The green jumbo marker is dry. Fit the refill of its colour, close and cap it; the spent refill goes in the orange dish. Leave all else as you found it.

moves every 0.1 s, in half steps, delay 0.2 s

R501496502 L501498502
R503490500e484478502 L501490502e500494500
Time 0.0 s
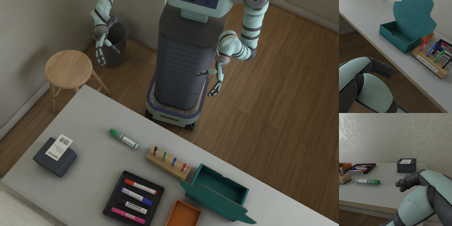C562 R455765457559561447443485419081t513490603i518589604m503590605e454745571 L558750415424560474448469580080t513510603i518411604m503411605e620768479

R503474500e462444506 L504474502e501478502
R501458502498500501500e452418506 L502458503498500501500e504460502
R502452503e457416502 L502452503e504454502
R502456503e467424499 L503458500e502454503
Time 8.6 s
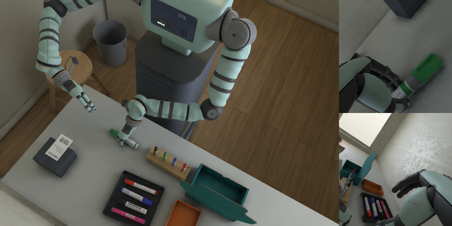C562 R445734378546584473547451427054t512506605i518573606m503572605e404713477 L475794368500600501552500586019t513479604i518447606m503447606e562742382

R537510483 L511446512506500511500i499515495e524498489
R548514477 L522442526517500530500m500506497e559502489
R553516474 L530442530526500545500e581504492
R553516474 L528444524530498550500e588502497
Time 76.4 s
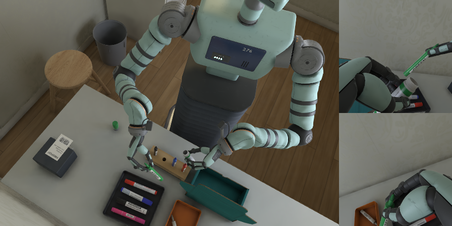C562 R497729320563551442422537449007t512527605i519547606m504547605e470740419 L533737332419553524529500596016t512477605i518449606m504447605e642740359

B485440465
B485441465
R504496502 B486444467
B487450470
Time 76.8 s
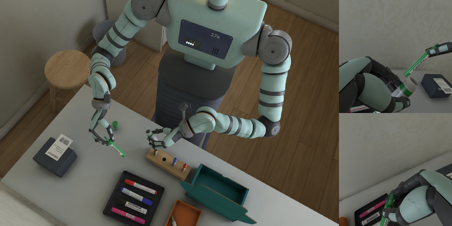C562 R462729343557551435418537457007t513527605i519547606m504547605e448740443 L499737351422554532538500592016t512477605i518449606m504447605e612740366

B490458475
B492468481
B495480488
B498492495
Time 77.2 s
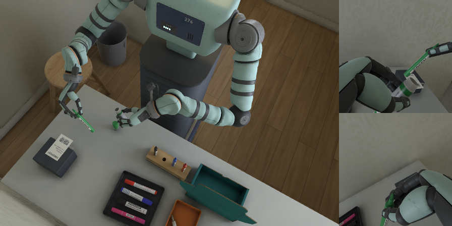C562 R434729367551550430414537464007t513527605i519547606m504547605e430740467 L472737371426554539547500589016t512477605i518449606m504447605e586740375

hold
hold
hold
hold
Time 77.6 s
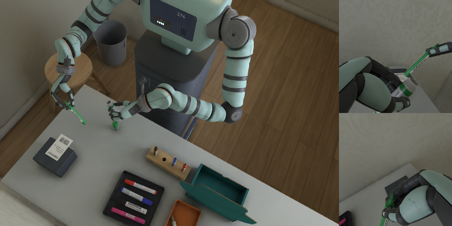C562 R429729372549551429414537466007t513527605i519547606m504547605e426740472 L467737376426554541548500587016t512477605i518449606m504447605e581740377

R496498508500500500500
hold
hold
hold
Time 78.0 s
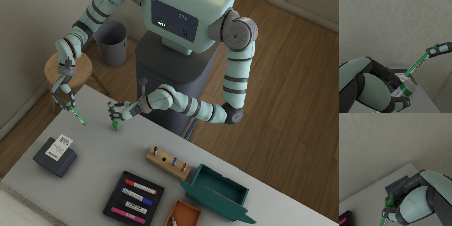C562 R429729372549551429414537466007t513527605i519547606m504547605e426740473 L467737376426554541548500587016t512477605i518449606m504447605e580740377

R523496501 L523508483
R544496502 L542518469
R561496502 L558526457
R571496502 L565534450
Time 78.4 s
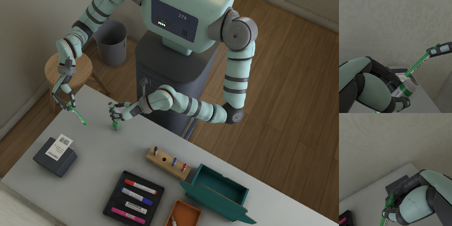C562 R429729372549551430413537466007t513527605i519547606m504547605e426741473 L467738375426554541549500587016t512477605i518449606m504447605e583740377

R576496501 L560546446
R571496502 L542558452
R559502499 L499564471500502500500
R545510497 L461564494
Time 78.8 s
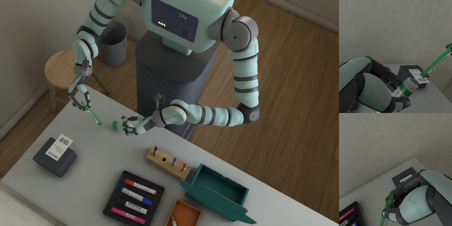C562 R443729372549551429413537467007t513527605i519547606m504547605e432744469 L480745365426554541548500587016t512477605i518449606m504447605e597736376

R529518496 L450550507
R518520497 L458532511
R510512500 L477512509
L494500505t504483495i499512496
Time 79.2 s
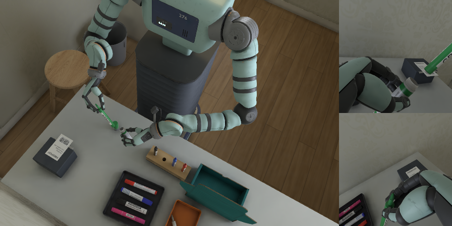C562 R455732371549551429413537467007t513527605i519547606m504547605e438747466 L476760360427554542550500587016t512477605i518449606m504447605e593738377

R501496502500502500500
hold
hold
hold
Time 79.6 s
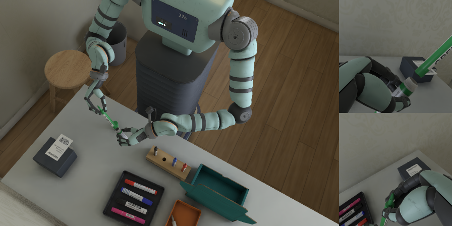C562 R456734371549551429413537467007t513527605i519547606m504547605e439748467 L473762361427554542549500587016t513477605i517448606m504447605e589740378

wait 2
R500496503 L500496503
hold
Lt501483495
hold
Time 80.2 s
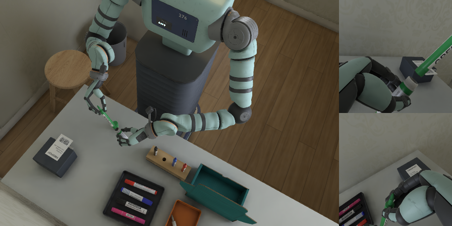C562 R456733371549551429413537467007t513527605i519547606m504547605e439748467 L473762361427554542549500587016t514476605i517448606m504447605e589740378

hold
R504506502
R507512502
hold
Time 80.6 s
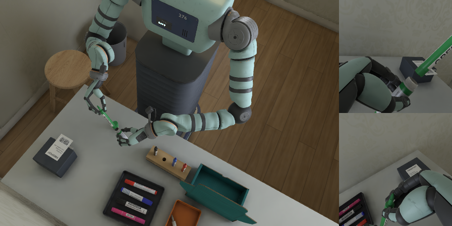C562 R456733371549551429413537467007t513527605i519547606m504547605e439748467 L473762361427554542549500587016t513476605i517448606m504447605e589740378

R501500502
R501498502
R501498502
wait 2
R501498502
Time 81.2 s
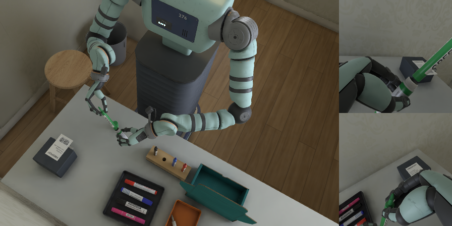C562 R457735371549551429413537467007t513527605i519547606m504547605e439748468 L473762361427554542549500587016t513476605i517448606m504447605e589740378

R504500502
R506506501
R507510500
R504506499
hold
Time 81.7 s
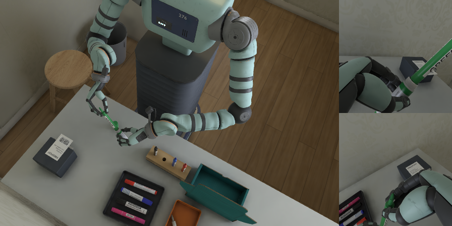C562 R458737371549551429413537467007t513527605i519547606m504547605e440749468 L473762361427554542549500587016t513476605i517448606m504447605e589740378

hold
R511510492506498501500
R521526482508496501500e501496482
R527540483506496501500 L501498502
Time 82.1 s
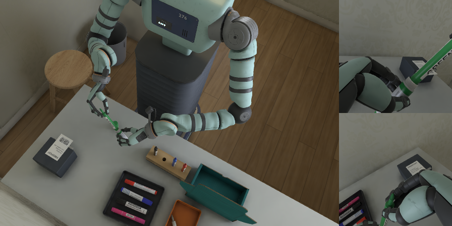C562 R458738370549552430413537467007t513527605i519547606m504547605e440749469 L473762361427554542549500587016t513476605i517448606m504447605e589740378

R529550486503498500500t502513496i498490496
R528550487t502512497i498491497m500496498
R524542489t502513496
R515522497t502512497
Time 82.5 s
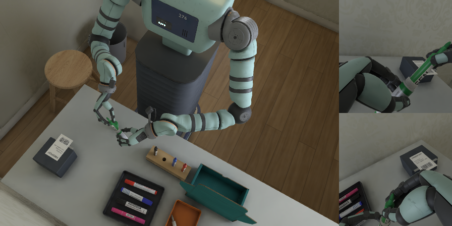C562 R464748366550555433414538467007t513527605i518547606m504547605e442749467 L473763361427554542549500587016t513476605i517448606m504447605e589740378

R506504501
hold
hold
Rt502509497i500493497m500497498
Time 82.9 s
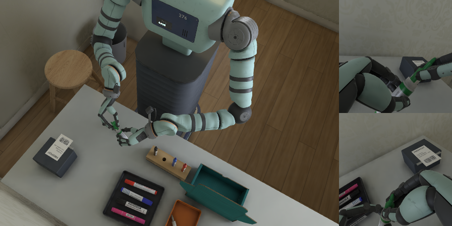C562 R467753365550555433414538467008t513526605i517547606m504547605e445751467 L473762361427554542549500587016t513476605i517448606m504447605e589740378

R498496501502500499500t501503499i500498499m500499499
Rt500499500i500501500m500501500
R498494504t500499500i499502500m500502500
R487478520t500498500i499502500m500502500e486496508
R476462535498498501500t500498500i500502500m500503500e476494518 Lt501484495i500513495
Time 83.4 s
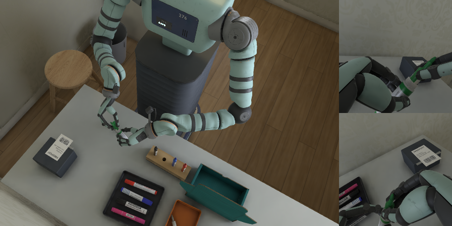C562 R466753365550555433414539467010t513525605i518548606m504547605e445750467 L473762361427554542549500587016t513476605i517448606m504447605e589740378

R476462542498490507500t500495500i500507500m500506501e466490525
R484468542498478514500t500491499i500513499m500511500
R500478540497464522500t500487499i500516499m500515500
R512488536496452528500t500486499i500516499m500517500
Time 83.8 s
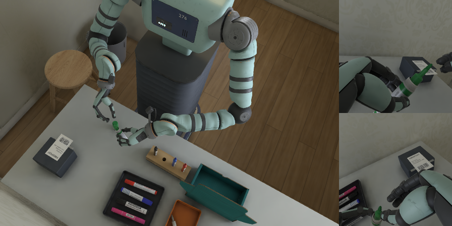C562 R462747371551556434414537464015t512523605i517551606m504551605e440749471 L473762361427554542549500587016t512476605i517448606m504447605e589740378

R517496533495446531500t500491500
R517500530494446532500t500496500
R515506524494446532500
R511512519495446531500
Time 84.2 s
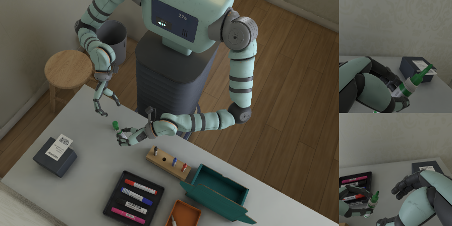C562 R464745380558567453428516433049t512508604i517570605m504569605e428743478 L473762361427554542549500587016t512476605i518448606m504446605e589740378

R506520511495446531500
R504526505495446531500
R502530499495446531500 Lt504484495i500512496
R499534496495446531500
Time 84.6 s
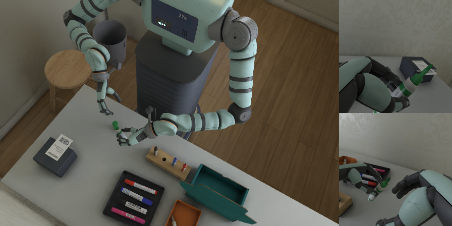C562 R466749384555579474460498409050t512508604i517571605m504571605e417734481 L473762361427554542549500587016t512476605i518448606m504446605e589740378

R499536496494446532500
R499538496494446532500
R499538496494446532500
R502536496494446532500
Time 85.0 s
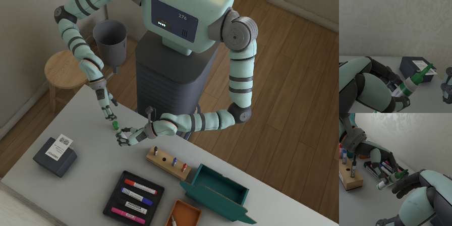C562 R466758384542590491501489401050t512508604i517571605m504571605e411725476 L473762361427554542549500587016t513476605i519448606m504446605e589740378

R502536496495446534500
R500538497495446534500
R500538497494446532500
R500536497494450529500
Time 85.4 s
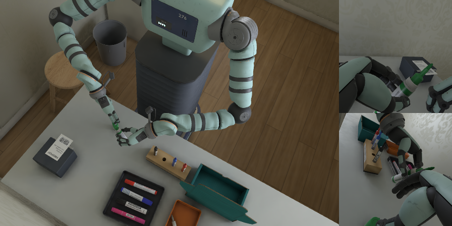C562 R465768383520598500543491410050t512508604i517571605m504571605e409719467 L473762361427554542549500587016t513476605i519448606m504446605e589740378

R502536499497464522500
R501534502500480513500
R501520502499492506500
hold
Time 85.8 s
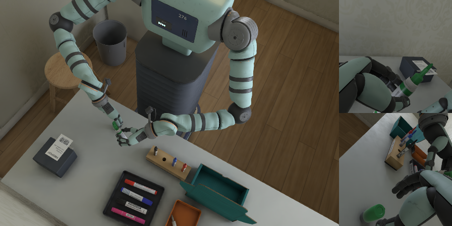C562 R464776382502600500569499428050t512508604i517571605m504571605e411718460 L473762361427554542549500587016t513476605i519448606m504446605e589740378

hold
hold
R504518502t500506500i501495500m500495500
R504540502
R502548503i500495500m500495500
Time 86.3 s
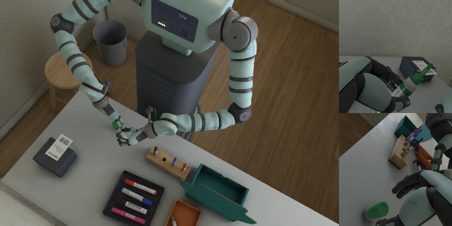C562 R464779382500600500572500430050t512508604i517571605m504571605e412719459 L473762361427554542549500587016t513476605i519448606m504446605e589740378

R501546504t500501500i500499500m500499500
R501544502t501506500i500496500m500498500
R501538502t501500500i500499500m500499500
R501522502t501506500i500496500m500497500 Lt504483495
